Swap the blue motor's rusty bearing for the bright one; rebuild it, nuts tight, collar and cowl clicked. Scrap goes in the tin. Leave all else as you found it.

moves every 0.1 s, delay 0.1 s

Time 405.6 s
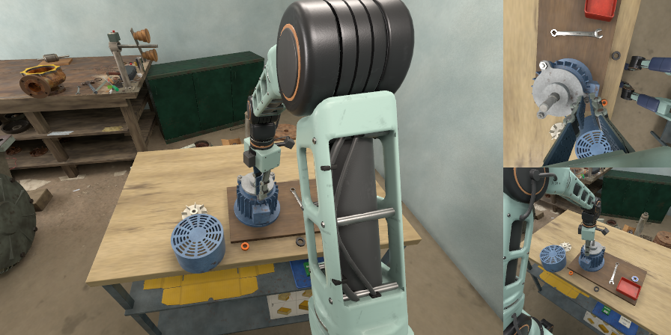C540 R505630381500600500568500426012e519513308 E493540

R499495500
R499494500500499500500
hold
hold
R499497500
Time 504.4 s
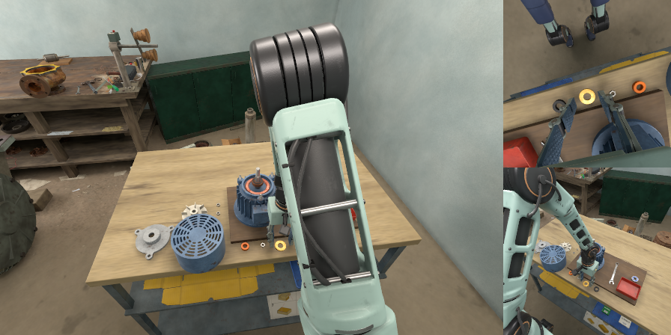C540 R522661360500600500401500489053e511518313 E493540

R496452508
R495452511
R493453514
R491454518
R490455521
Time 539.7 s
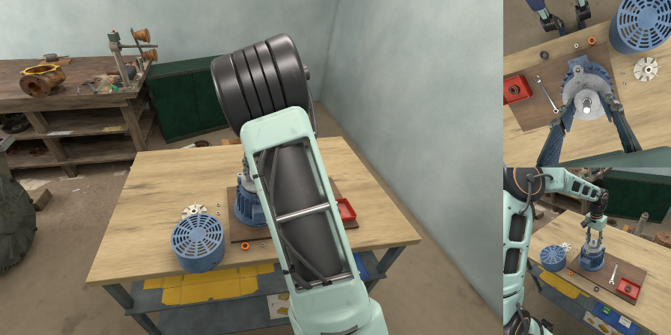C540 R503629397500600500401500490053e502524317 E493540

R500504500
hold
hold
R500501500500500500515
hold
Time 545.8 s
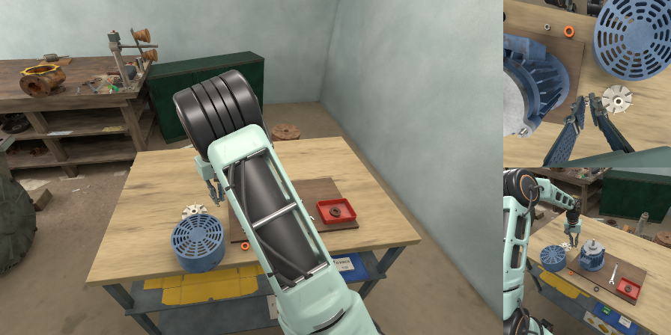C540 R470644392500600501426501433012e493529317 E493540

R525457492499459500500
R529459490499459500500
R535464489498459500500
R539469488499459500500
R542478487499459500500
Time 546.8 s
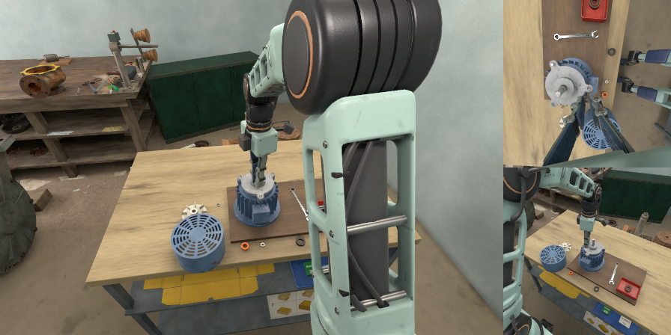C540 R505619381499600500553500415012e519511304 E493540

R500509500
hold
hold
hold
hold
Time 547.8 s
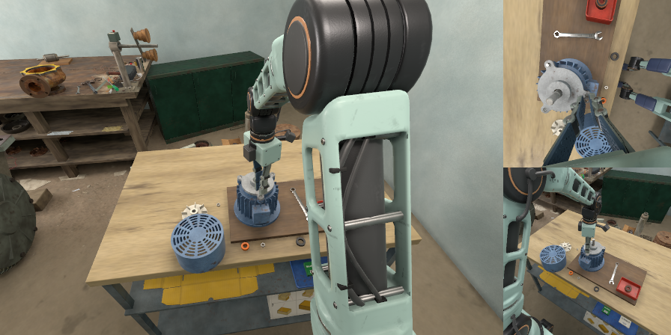C540 R505626380500600500555500416012e519512306 E493540

R500509500
R500507500
R500506500
hold
hold
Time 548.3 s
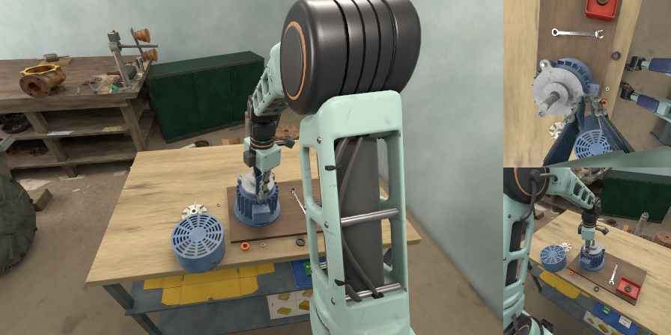C540 R505630381500600500555500416012e518513308 E493540

R500501500500522500500e492500499
R500501500500545500500
R500501500500553499500
R501501500500553499500
R501501500500555499500
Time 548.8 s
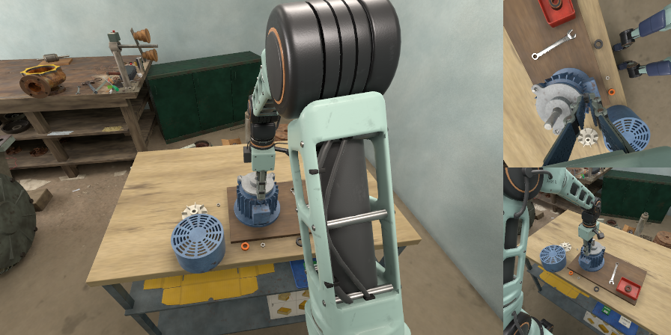C540 R505630381500600500486500401012e514514307 E493540

R501501499500555499500
R501501499500553499500
R501501499500554499500e485503497
R501500499500554499500
R501500499500554499500
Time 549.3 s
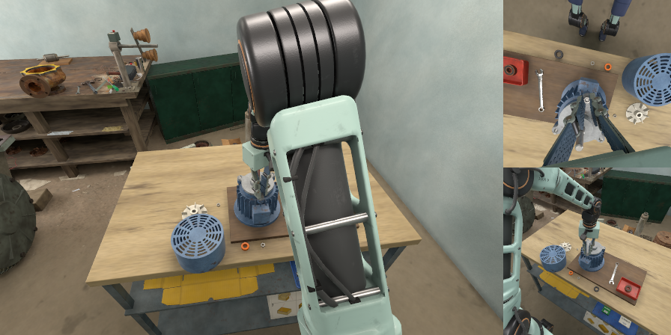C540 R505630381499600500408500461012e507515306 E493540

R501500499501554499500
R501500499500554499500
R501500499500554499500e482505498
R500500499500554499500
R500500499500555499500
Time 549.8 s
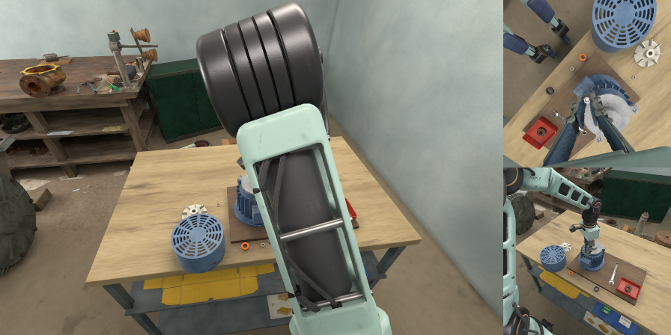C540 R505630381499600500418499557012e499517304 E493540

R500500499500555499500
R500500499500554499500
R500499500500554499500
R500499500500553499500e479510498
R500499500501553499500
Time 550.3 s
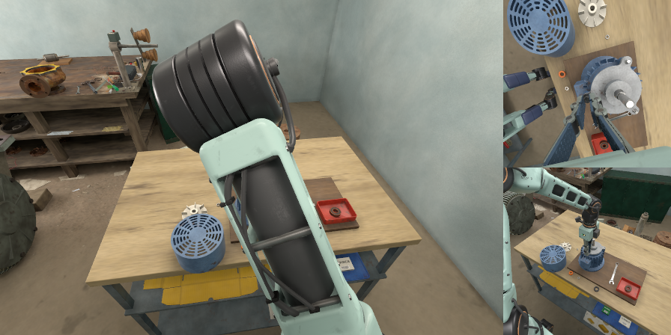C540 R505630380499600500505500600012e490521304 E493540

R500499500501554499500
R501499500500554499500
R501499500500554499500
R501499500501550499514
R500498500501532499510
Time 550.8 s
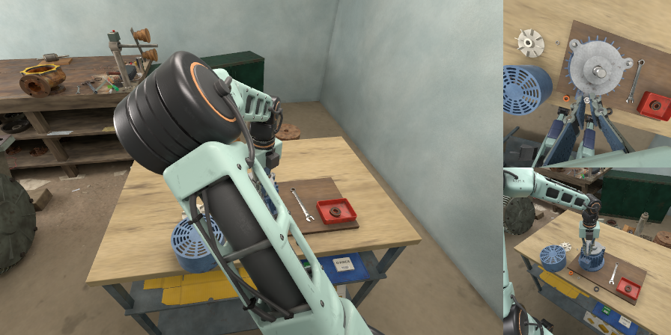C540 R505630380499600500586500550014e481527303 E493540

R500499500
hold
R500501500499496500500
R500500500499478500500e505497501
R500500500500458500500
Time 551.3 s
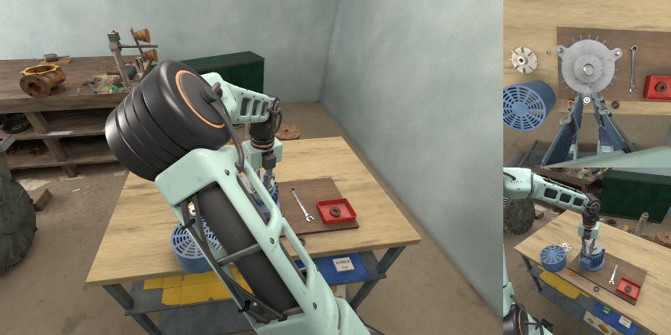C540 R505630380500600500585500553022e480527303 E493540

R501500500500448500500
R500500499499446501500
R500500500499445501500
R500500500500446500500e516491501
R500500500500446500500
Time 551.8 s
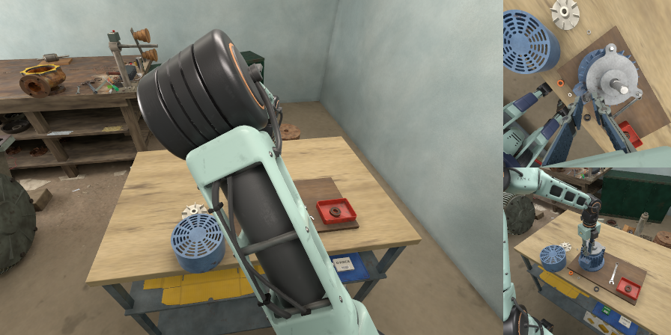C540 R505630381500600500511500599022e489521304 E493540

R500500500499447500500
R500500500499447501500
R500500500499447501500
R500500500500446501500
R500500500500446501500e513495501
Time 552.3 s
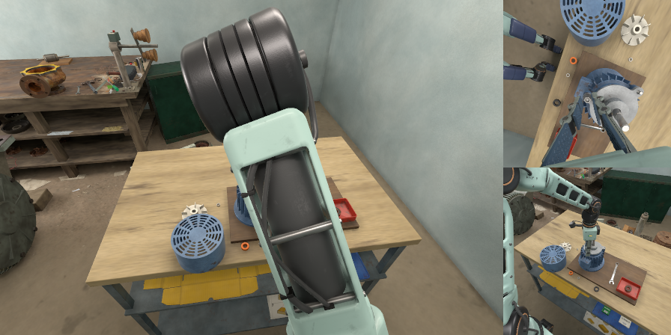C540 R505630381500600500416500555022e500516305 E493540

R500500500500447500500
R499501500499446500500
R500501500499447500500
R500500500499447501500
R500500499500446501500
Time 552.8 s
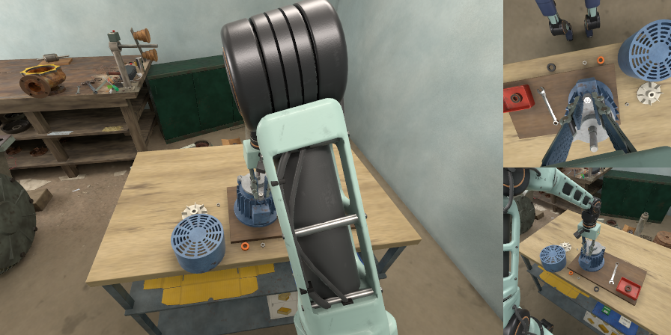C540 R505630381500600500409500459022e507515306 E493540

R500500500500446501500
R500500500500447500500
R499500500500447500500e508499501
R500500500499447500500
R500500500499447500500
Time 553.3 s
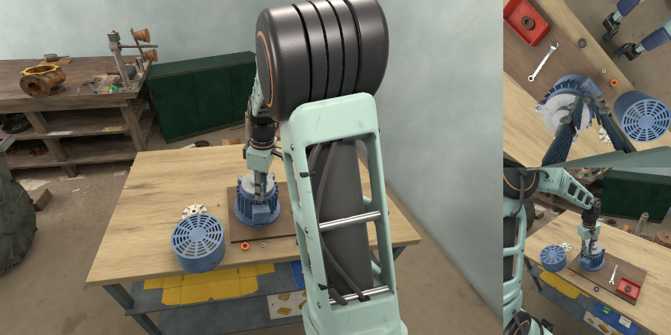C540 R505630380500600500476500403022e513514306 E493540

R500500500499446501500
R500500499500446501500
R500500500500446501500
R500500500500450500500
R500500500500469500500
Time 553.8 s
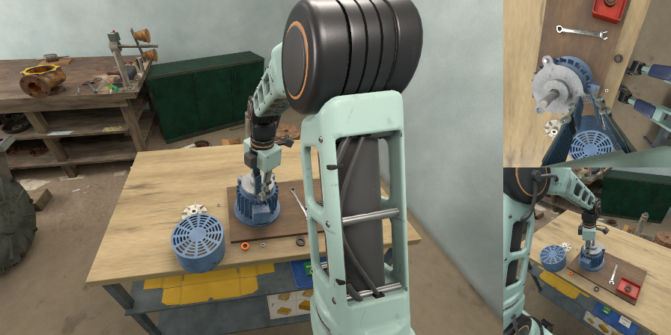C540 R505630380500600500575500434022e520513308 E493540

R500500500500488500500
hold
R500500500500501500478
hold
hold
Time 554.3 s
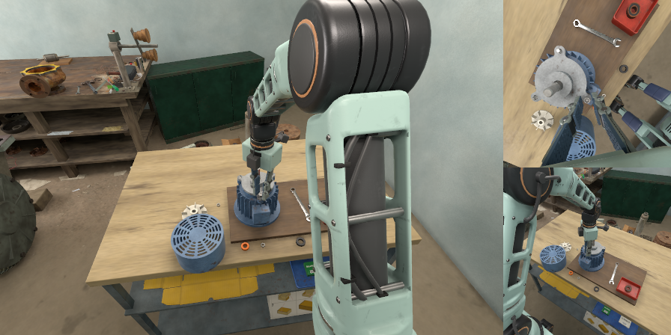C540 R505630380500600500581500442016e521513308 E493540

hold
hold
hold
R500500500500503500500
R500500500500522500500e492500499
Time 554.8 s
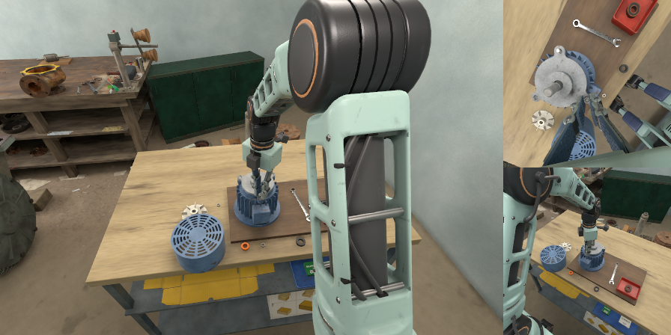C540 R505630380500600500580500440012e521513308 E493540

R500500500500543500500
R500500500500552500500
R501500500500553500500
R501500500500554499500
R501500500500553499500
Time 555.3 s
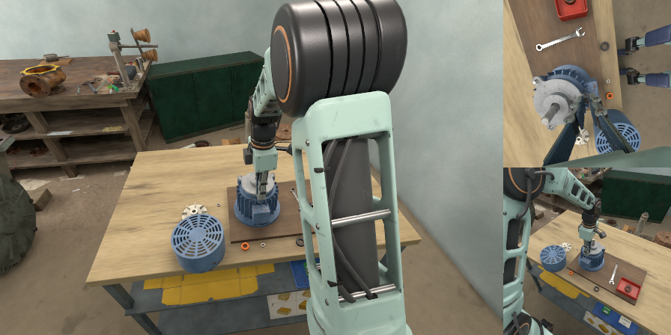C540 R505630381500600500502500400012e515513307 E493540

R501500500500554499500
R501500499500554499500
R501500499500554499500e484502497
R501499499500554499500
R501499499500554499500
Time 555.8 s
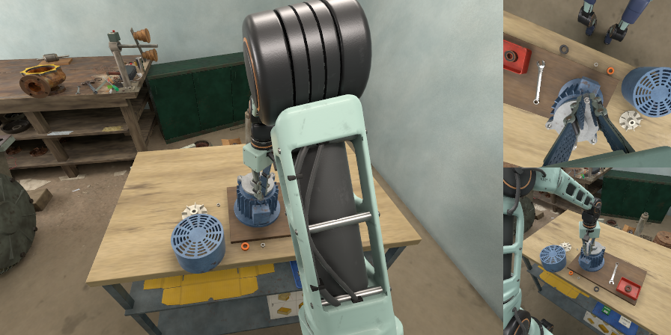C540 R505630381499600500416500445012e508514306 E493540

R501499499500553499500
R501499499500553499500
R501499499500553499500
R500499499500554499500
R500499499500554499500e481506497
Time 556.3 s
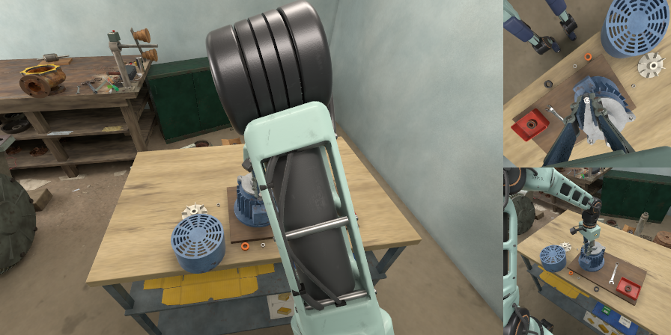C540 R505631381499600500409499541012e501516305 E493540

R500499499500553499500
R500499499500554499500
R500499499500554499500
R500499499500553499500
R500499500501553499500
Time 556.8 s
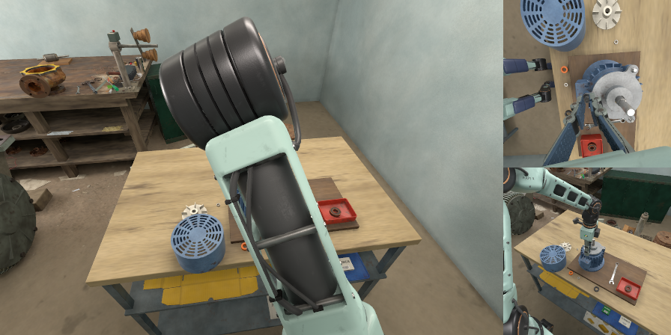C540 R505631380499600500486500599012e492520304 E493540

R500499500501554499500e479511498
R500499500500554499500
R500498500500553499500
R500498500501553499500
R500498500501550499500
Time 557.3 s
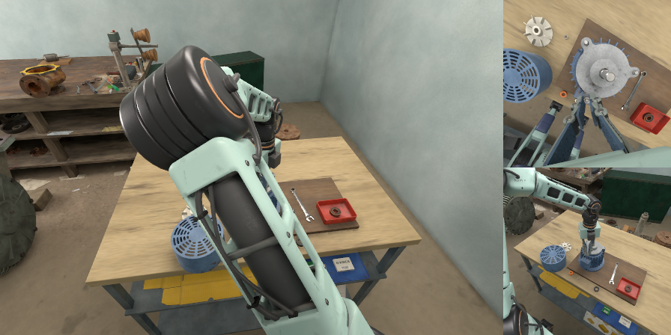C540 R505631380499600500576501565012e482526303 E493540

R500498500500531499500
R501498501500512499500
hold
hold
R501498500500500500514
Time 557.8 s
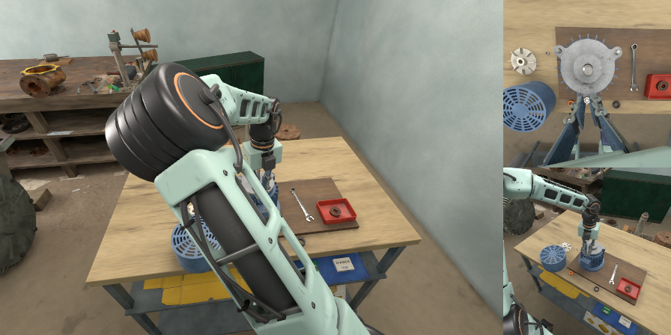C540 R505631380500600500591500541012e479528304 E493540

R501498500500500500510
hold
hold
R499501500500496500500
R500501500500477500500
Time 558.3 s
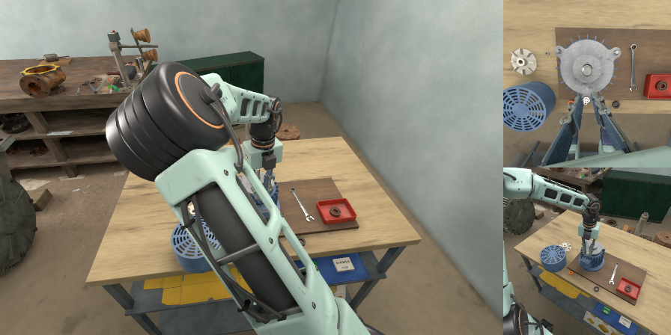C540 R505630380500600500590500543022e480528304 E493540

R500500500500457500500e512490499
R500500499500448500500
R500500499499446500500
R500500500499446501500
R500500501500446501500
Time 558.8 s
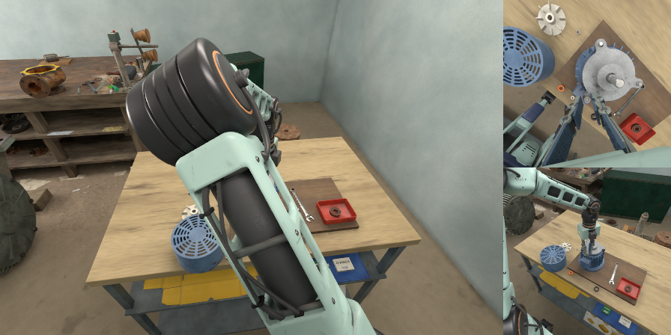C540 R505631380500600500531500595022e486523304 E493540

R500500500500446500500
R500500500499446500500e515493501
R500500500499447501500
R500500500499446501500
R500500500500447500500
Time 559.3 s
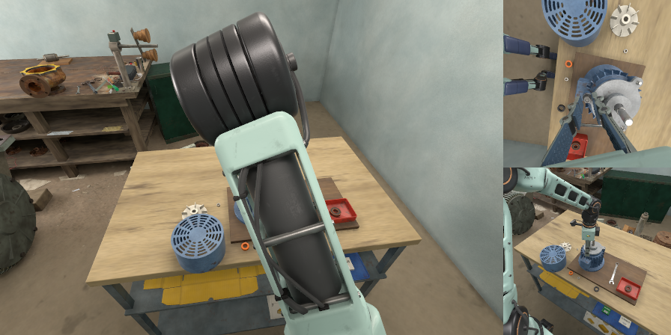C540 R505631380500600500429500571022e498517305 E493540

R500500500500446500500
R500500500499447501500e512496502
R500500500499446501500
R499500500499447500500
R500500499500447500500
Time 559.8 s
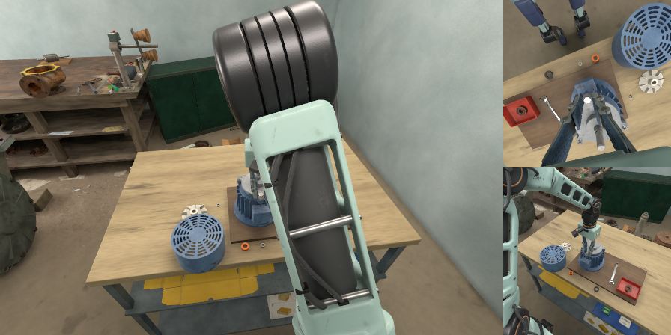C540 R505631380500600500403500478022e505515306 E493540

R500500500500447501500
R500500500499446501500
R500500501499447500500
R500500500500446500500e510499501
R500500500500446501500
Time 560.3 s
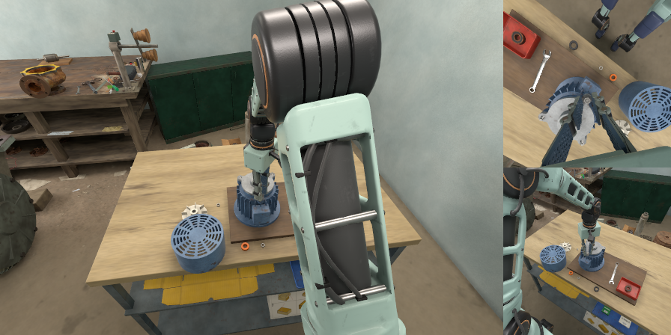C540 R505631381500600500467500406022e513514307 E493540

R500500499499446501500
R500500500499446501500
R500500500500446501500
R500500500500446500500
R500500500500451500500e506500501
